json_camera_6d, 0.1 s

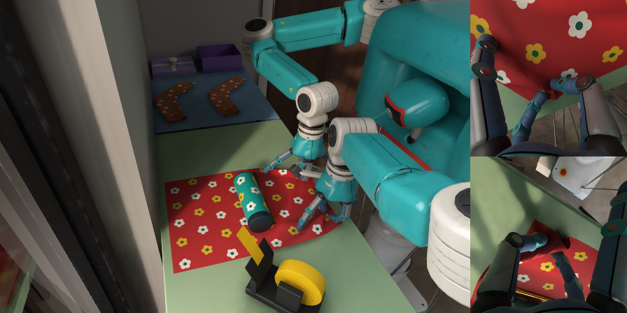R 175 45 779, -1 79 61, 0 61 -79, 9, tips 0 -12 122, 93 0 111, 0 11 122, -96 0 108. L 210 129 678, 0 78 63, -47 -56 68, 9, tips 0 12 119, 79 0 120, 0 -10 118, -79 0 120. Camera 528, 1 -79 -62
{"right": {"position": [0.175, 0.045, 0.779], "rotation": [1.000, 0.005, 0.005, 0.001, 0.611, -0.792], "gripper": 0.009, "thumb": [0.000, -0.012, 0.122], "index": [0.093, 0.000, 0.111], "middle": [0.000, 0.011, 0.122], "ring": [-0.096, 0.000, 0.108]}, "left": {"position": [0.210, 0.129, 0.678], "rotation": [-0.882, 0.295, -0.367, -0.471, -0.556, 0.685], "gripper": 0.009, "thumb": [0.000, 0.012, 0.119], "index": [0.079, 0.000, 0.120], "middle": [0.000, -0.010, 0.118], "ring": [-0.079, 0.000, 0.120]}}

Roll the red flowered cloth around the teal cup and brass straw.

{"right": {"position": [0.175, 0.048, 0.779], "rotation": [1.000, 0.004, 0.004, 0.001, 0.611, -0.792], "gripper": 0.004, "thumb": [0.000, -0.009, 0.123], "index": [0.096, 0.000, 0.108], "middle": [0.000, 0.008, 0.123], "ring": [-0.096, 0.000, 0.108]}, "left": {"position": [0.209, 0.128, 0.678], "rotation": [-0.880, 0.298, -0.370, -0.475, -0.554, 0.683], "gripper": 0.006, "thumb": [0.000, 0.012, 0.120], "index": [0.075, 0.000, 0.122], "middle": [0.000, -0.009, 0.118], "ring": [-0.075, 0.000, 0.122]}}
